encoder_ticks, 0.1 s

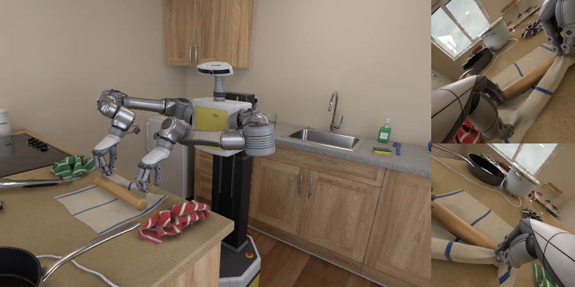R joints 88 53 -73 97 -113 75 -113, 656 -100 982, -5 0 -100, 100 0 -5, 0, tips 18 46 135, 27 56 136, 6 53 135, -11 51 132. L joints 81 54 -79 129 49 -86 99, 610 99 968, 2 0 -100, -100 -6 -2, 50, tips 13 -18 134, 25 -84 136, 6 -83 135, -11 -84 132. Torso joints 657. Base. Camera 1168 821 1400, -77 -57 -28, -61 79 4
3046,2646,1217,3153,762,2903,758,0,18,46,135,27,56,136,6,53,135,-11,51,132,2971,2661,1151,3510,2606,1065,3170,50,13,-18,134,25,-84,136,6,-83,135,-11,-84,132,657,0,0,2048

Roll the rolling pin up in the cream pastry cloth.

3047,2646,1218,3152,763,2904,757,0,23,86,112,18,30,124,5,43,129,-11,51,132,2970,2656,1136,3520,2593,1056,3194,50,13,-18,134,25,-84,136,6,-83,135,-11,-84,131,656,0,0,2048
